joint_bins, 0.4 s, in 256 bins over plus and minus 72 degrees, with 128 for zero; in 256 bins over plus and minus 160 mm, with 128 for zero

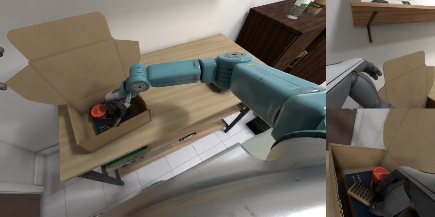R joints 75 25 -87 95 60 -46 37, 487 25 60, -17 20 -97, 75 67 1, 26, tips 15 24 125, 22 64 126, 4 65 125. L joints 71 72 -48 121 77 -43 54, 522 213 339, 22 -62 -75, -94 5 -33, 81, tips 15 1 125, 21 -95 125, 4 -95 125. Torso joints 290. Base. Camera 138 -30 533, 50 -24 -83, -42 -91 0

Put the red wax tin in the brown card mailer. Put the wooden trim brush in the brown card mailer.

128 128 128 128 128 128 128 28 128 131 127 128 127 128 129 128 128 133 124 132 124 122 122 145 215 128 128 128 128 128 128 128 128 128 128 128 128 128
